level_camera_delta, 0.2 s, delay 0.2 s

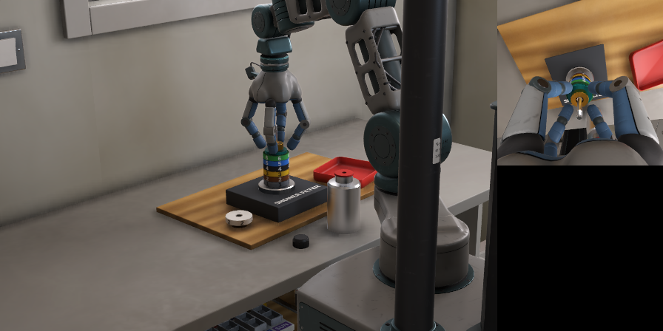R 40 546 1695, 0 100 0, 97 0 -24, 45, tips 0 -32 157, 32 0 157, 0 32 157, -32 0 157. Base. Camera 702, -1 33 94, 100 3 0

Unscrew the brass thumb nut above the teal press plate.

R499500500500548500468t500507500i492500500m500491500r508500500
